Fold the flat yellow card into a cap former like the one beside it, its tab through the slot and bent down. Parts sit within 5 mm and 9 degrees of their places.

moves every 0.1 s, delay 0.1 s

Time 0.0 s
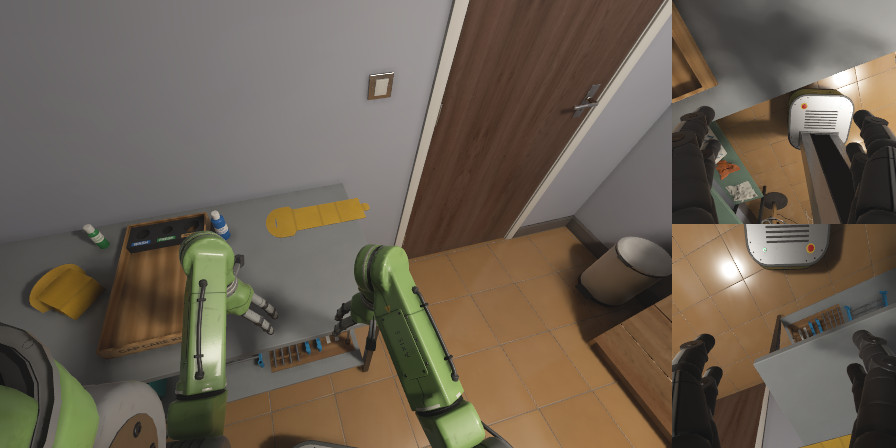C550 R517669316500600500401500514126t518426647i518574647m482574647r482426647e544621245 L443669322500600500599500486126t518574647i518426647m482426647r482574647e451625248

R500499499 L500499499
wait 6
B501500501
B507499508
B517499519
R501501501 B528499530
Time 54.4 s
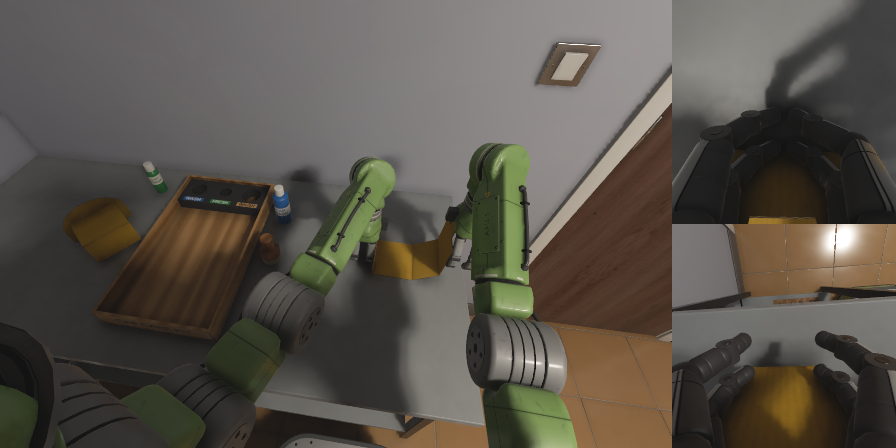C550 R569648355500600500481500402060t518462647i518538647m482538647r482461647e556605281 L516662365500600500518500598007t518511647i518489647m482489647r482512647e478607298

R502526499501500500500 Lr500499500
R505519498 Lt500501500m500498500
R504512498501500503500 L500502498
R502507499501500507500
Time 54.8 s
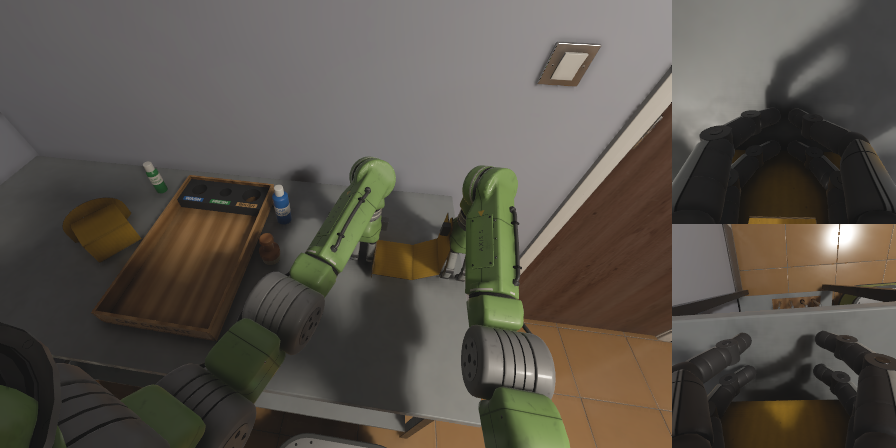C550 R570660354499600500481500402060t518462647i518538647m482538647r482462647e557612280 L516662365500600500518500598007t518511647i518489647m482489647r482512647e478607298

R498497500501500505500
R493488500501500502500
R493485500501500505500
R496487500502500508500
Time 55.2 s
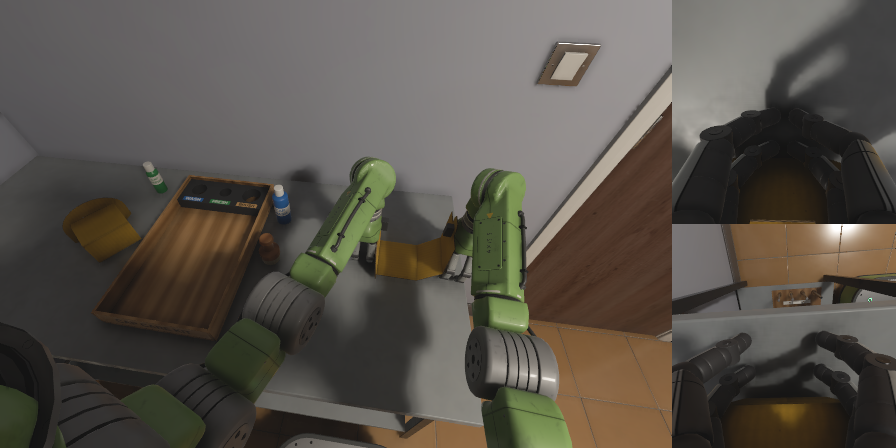C550 R569660355492600502481500402060t518462647i518538647m482538647r482462647e558612279 L516662365500600500518500598007t518512646i518489647m482488646r482511646e478607297

R496489500501500506500
R493488500500500501500
R488481502499500493500 L498500499500500498500
R485477502498500487500 L497498499499500496500
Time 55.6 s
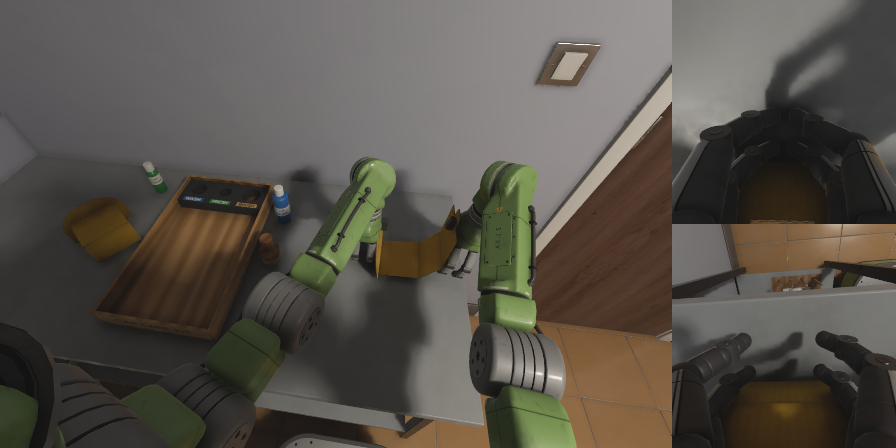C550 R566654355484599503481500402060t518462647i518538647m482538647r482462647e559610280 L516662365500600500518500598007t518512646i518489646m482488646r482511646e478607297

R481480502498500489500 L496498499499500495500t500500501m500501500
R479487503498500493500 L496498499499500494500
R479495503 L497497499498500490500t500499500
R479499503 L496497500497500485500
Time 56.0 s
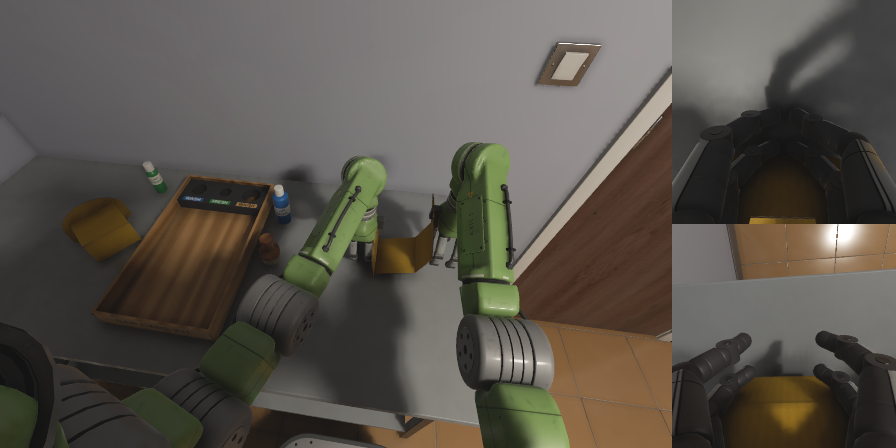C550 R559647356499600500481500402060t518462647i518538647m482538647r482462647e553605282 L515662364507600498518500598007t518512647i518489647m482488647r482511647e476608297

R480502503500500499500 L494497500497500484500
R483502502500500498500 L493497500498500487500
R490501500 L496497500499500492500
hold
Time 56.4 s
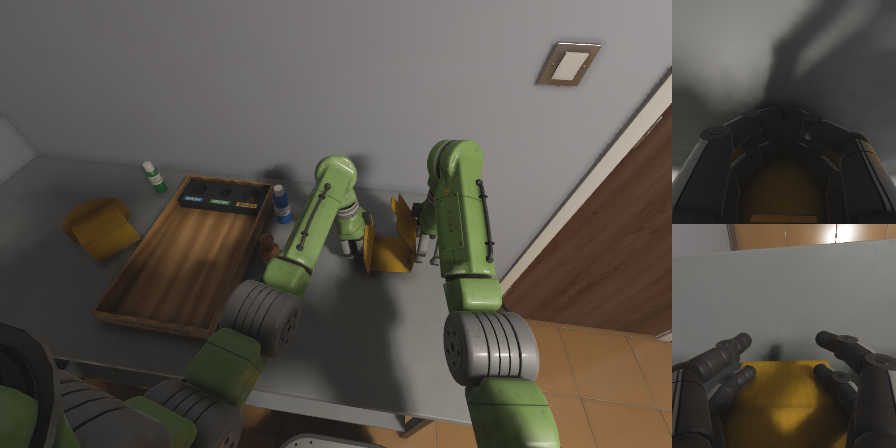C550 R551647358502600500481500402060t518462647i518538647m482538647r482462647e549605283 L514660365528596495519500598007t518511647i518489647m482489647r482511647e469610296

R500500499
hold
L500500499
hold
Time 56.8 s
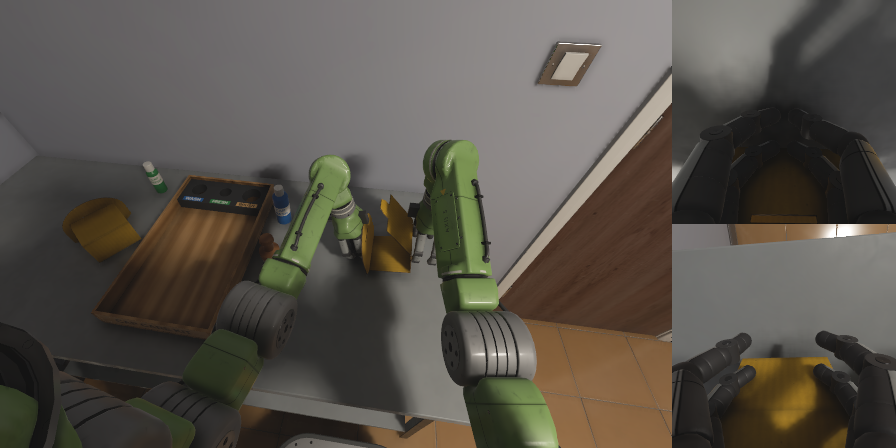C550 R550647358502600500481500402060t518462647i518538647m482538647r482462647e548605283 L514660365531595494519500598007t518511647i518489647m482489647r482511647e468610296

hold
R500505499500500501500 Lr500501500
R500511499500500502500
R500513499
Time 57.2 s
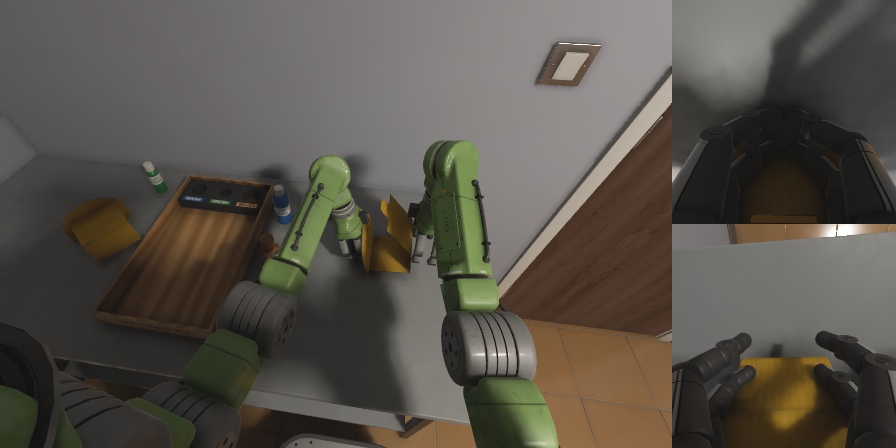C550 R550648358501600500481500402060t518462647i518538647m482538647r482462647e549606283 L514660365531595494519500598007t518511647i518489647m482489647r482511647e468610296

R499513499
R497510499
R496506499
R497502499
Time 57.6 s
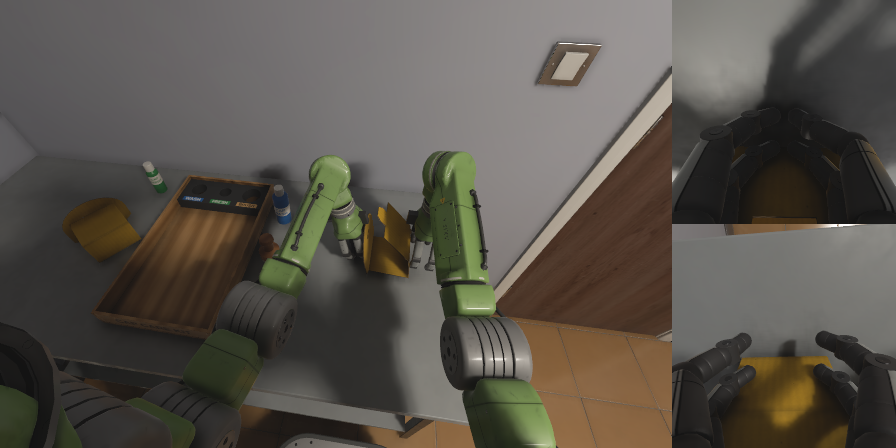C550 R550654358500600500481500402060t518462647i518538647m482538647r482462647e549609283 L513660365530595494519500598007t518511647i518489647m482489647r482512646e468610296

R498500499
hold
hold
hold
